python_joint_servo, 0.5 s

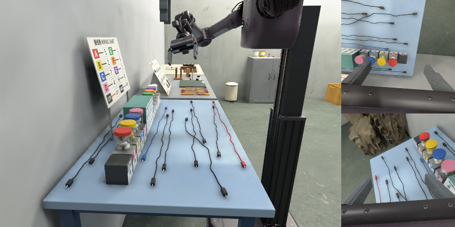R joints 57 32 -59 112 -62 -5 -94, 423 95 370, 3 77 -64, 94 -24 -26, 110. L joints -20 136 19 89 -82 43 108, 467 431 514, 0 0 -100, 0 100 0, 110. Torso joints 914. Base. Camera 407 1150 462, 6 -95 -31, -100 -6 0
right.servo_j([1.001, 0.560, -1.036, 1.947, -1.083, -0.081, -1.648])
right.gripper.move(0.110)
left.servo_j([-0.352, 2.377, 0.326, 1.547, -1.427, 0.749, 1.886])
left.gripper.move(0.110)
torso.move(0.914)
base.move(0.000, 0.000, 0.000)

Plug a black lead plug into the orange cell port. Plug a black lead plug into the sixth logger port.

right.servo_j([0.587, 0.615, -0.888, 1.922, -0.967, -0.345, -1.283])
left.servo_j([-0.352, 2.379, 0.325, 1.545, -1.428, 0.750, 1.884])
